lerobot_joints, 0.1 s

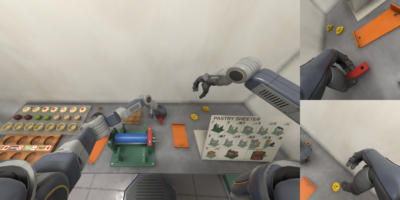R joints 68 93 -79 104 79 -67 28, 513 -270 1140, -1 0 -100, 98 18 -1, 41, tips 15 19 125, 24 74 126, 6 75 126, -10 40 66, -21 39 59. L joints 3 54 -69 48 80 -54 -55, 531 -83 855, 1 0 -100, -10 99 0, 16, tips 15 -29 124, 24 -61 125, 6 -60 126, -10 -40 62, -21 -39 55. Torso joints 668. Base. Head 0 48. Camera 114 -2 1527, 67 0 -75, 0 -100 0
{"right_j1.pos": 67.9, "right_j2.pos": 92.6, "right_j3.pos": -78.9, "right_j4.pos": 103.6, "right_j5.pos": 78.6, "right_j6.pos": -67.1, "right_j7.pos": 28.2, "right_grip.pos": 43, "right_thumb_x.pos": 15.1, "right_thumb_y.pos": 18.8, "right_thumb_z.pos": 124.5, "right_index_x.pos": 24.0, "right_index_y.pos": 74.4, "right_index_z.pos": 125.6, "right_middle_x.pos": 6.4, "right_middle_y.pos": 75.0, "right_middle_z.pos": 125.7, "right_ring_x.pos": -9.7, "right_ring_y.pos": 39.9, "right_ring_z.pos": 65.7, "right_little_x.pos": -21.5, "right_little_y.pos": 39.3, "right_little_z.pos": 59.1, "left_j1.pos": 3.1, "left_j2.pos": 53.9, "left_j3.pos": -69.0, "left_j4.pos": 47.7, "left_j5.pos": 79.8, "left_j6.pos": -54.0, "left_j7.pos": -55.0, "left_grip.pos": 17, "left_thumb_x.pos": 15.4, "left_thumb_y.pos": -29.3, "left_thumb_z.pos": 124.4, "left_index_x.pos": 24.1, "left_index_y.pos": -60.7, "left_index_z.pos": 125.5, "left_middle_x.pos": 5.6, "left_middle_y.pos": -60.1, "left_middle_z.pos": 125.6, "left_ring_x.pos": -9.8, "left_ring_y.pos": -40.2, "left_ring_z.pos": 61.6, "left_little_x.pos": -20.7, "left_little_y.pos": -39.3, "left_little_z.pos": 55.3, "t1.pos": 668.0, "forward.pos": 0.0, "left.pos": 0.0, "turn_left.pos": 0.0, "pan.pos": 0.1, "tilt.pos": 48.1}

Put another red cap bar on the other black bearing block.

{"right_j1.pos": 67.9, "right_j2.pos": 92.6, "right_j3.pos": -78.9, "right_j4.pos": 103.8, "right_j5.pos": 78.5, "right_j6.pos": -67.0, "right_j7.pos": 28.3, "right_grip.pos": 43, "right_thumb_x.pos": 14.9, "right_thumb_y.pos": 18.8, "right_thumb_z.pos": 124.5, "right_index_x.pos": 24.0, "right_index_y.pos": 74.4, "right_index_z.pos": 125.6, "right_middle_x.pos": 6.4, "right_middle_y.pos": 75.0, "right_middle_z.pos": 125.7, "right_ring_x.pos": -9.7, "right_ring_y.pos": 40.0, "right_ring_z.pos": 65.3, "right_little_x.pos": -21.3, "right_little_y.pos": 39.3, "right_little_z.pos": 59.1, "left_j1.pos": 7.4, "left_j2.pos": 56.4, "left_j3.pos": -70.5, "left_j4.pos": 56.4, "left_j5.pos": 78.4, "left_j6.pos": -58.0, "left_j7.pos": -48.4, "left_grip.pos": 1, "left_thumb_x.pos": 18.2, "left_thumb_y.pos": -58.1, "left_thumb_z.pos": 112.9, "left_index_x.pos": 21.6, "left_index_y.pos": -46.3, "left_index_z.pos": 120.3, "left_middle_x.pos": 5.2, "left_middle_y.pos": -45.7, "left_middle_z.pos": 119.2, "left_ring_x.pos": -9.8, "left_ring_y.pos": -40.2, "left_ring_z.pos": 58.6, "left_little_x.pos": -20.7, "left_little_y.pos": -39.3, "left_little_z.pos": 53.3, "t1.pos": 668.8, "forward.pos": 0.0, "left.pos": 0.0, "turn_left.pos": 0.0, "pan.pos": 0.1, "tilt.pos": 48.1}
